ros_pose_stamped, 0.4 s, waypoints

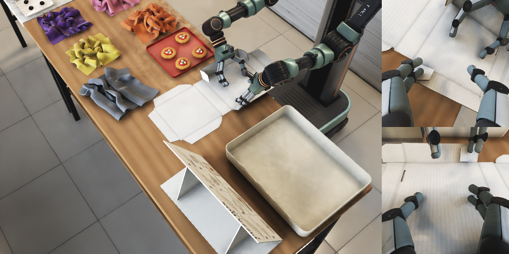R 563 -11 821, 7 78 -62, 100 -3 8, 89, tips 0 -54 145, 12 52 147, -12 53 146. L 595 88 855, 9 -52 -85, -89 -43 17, 87, tips 0 52 146, 12 -52 147, -12 -51 147. Base. Camera 1364 824 2133, -32 -47 -82, -81 59 -3
right_pose: {position: {x: 0.5627, y: -0.0115, z: 0.8210}, orientation: {x: -0.635, y: -0.639, z: -0.335, w: 0.275}}
right_gripper: {position: 0.0891}
right_thumb: {thumb_x: 0.0000, thumb_y: -0.0537, thumb_z: 0.1453}
right_index: {index_x: 0.0115, index_y: 0.0523, index_z: 0.1468}
right_middle: {middle_x: -0.0115, middle_y: 0.0527, middle_z: 0.1464}
left_pose: {position: {x: 0.5946, y: 0.0877, z: 0.8546}, orientation: {x: 0.827, y: -0.492, z: 0.175, w: 0.208}}
left_gripper: {position: 0.0869}
left_thumb: {thumb_x: 0.0000, thumb_y: 0.0524, thumb_z: 0.1458}
left_index: {index_x: 0.0115, index_y: -0.0516, index_z: 0.1468}
left_middle: {middle_x: -0.0115, middle_y: -0.0515, middle_z: 0.1469}
base: {forward: 0.0000, left: 0.0000, turn_left: 0.000}

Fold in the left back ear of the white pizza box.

right_pose: {position: {x: 0.5615, y: -0.0135, z: 0.8012}, orientation: {x: -0.638, y: -0.643, z: -0.329, w: 0.266}}
right_gripper: {position: 0.0929}
right_thumb: {thumb_x: 0.0000, thumb_y: -0.0535, thumb_z: 0.1457}
right_index: {index_x: 0.0115, index_y: 0.0527, index_z: 0.1467}
right_middle: {middle_x: -0.0115, middle_y: 0.0610, middle_z: 0.1462}
left_pose: {position: {x: 0.5955, y: 0.0912, z: 0.8500}, orientation: {x: 0.822, y: -0.502, z: 0.175, w: 0.204}}
left_gripper: {position: 0.0945}
left_thumb: {thumb_x: 0.0000, thumb_y: 0.0552, thumb_z: 0.1453}
left_index: {index_x: 0.0115, index_y: -0.0539, index_z: 0.1463}
left_middle: {middle_x: -0.0115, middle_y: -0.0589, middle_z: 0.1457}
